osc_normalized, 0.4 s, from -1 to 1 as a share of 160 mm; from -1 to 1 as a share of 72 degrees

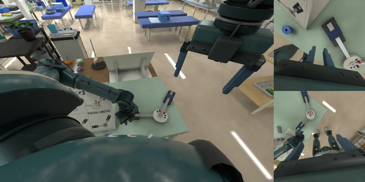R 353 4 465, 0 0 -100, 0 -100 0, 110. L 292 218 91, 0 1 -100, 95 -32 0, 26. Base. Head 31 49. Camera 96 41 647, 56 34 -75, 52 -85 0

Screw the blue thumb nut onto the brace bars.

[0.000, 0.000, 0.000, 0.000, 0.000, 0.000, -1.00, -0.480, 0.295, -0.010, 0.004, 0.008, -0.073, 0.54, 0.000, 0.000, 0.000, 0.000, 0.000]
